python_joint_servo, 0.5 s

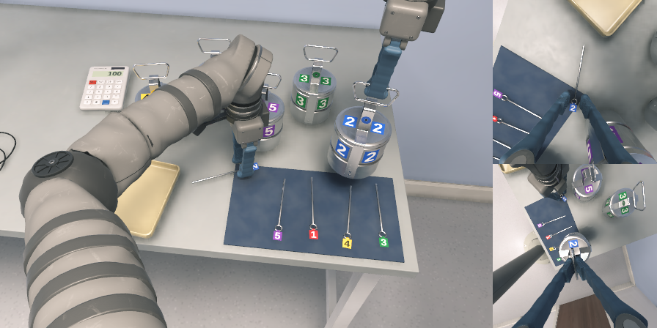R joints 101 14 -90 78 -119 116 -42, 566 -16 1068, 0 0 -100, 92 -38 0, 0. L joints 71 29 -81 73 -137 102 -65, 619 187 825, 0 0 -100, 98 22 0, 22. Camera 98 222 1490, 62 -5 -79, -7 -100 1
right.servo_j([1.766, 0.250, -1.578, 1.370, -2.070, 2.026, -0.728])
right.gripper.move(0.000)
left.servo_j([1.246, 0.510, -1.421, 1.279, -2.393, 1.783, -1.142])
left.gripper.move(0.022)

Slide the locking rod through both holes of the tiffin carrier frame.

right.servo_j([1.795, 0.280, -1.625, 1.362, -2.018, 1.988, -1.088])
left.servo_j([1.245, 0.511, -1.420, 1.280, -2.393, 1.783, -1.142])
